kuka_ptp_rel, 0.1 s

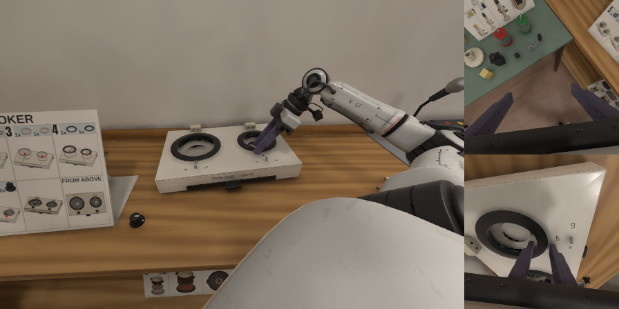R joints 126 107 -109 105 -77 81 144, 390 -489 86, 42 32 -85, -59 81 1, 35. L joints -6 118 41 101 109 -100 46, 407 424 315, 34 17 -93, 35 -94 -4, 128. Torso joints 324. Base. Head -48 37. Camera 128 -64 427, 53 -59 -61, -74 -67 0

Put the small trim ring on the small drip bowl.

R: PTP_REL {A1 0.16, A2 -0.50, A3 1.32, A4 -0.17, A5 0.39, A6 1.29, A7 0.64}
R: GRIP(34.8)
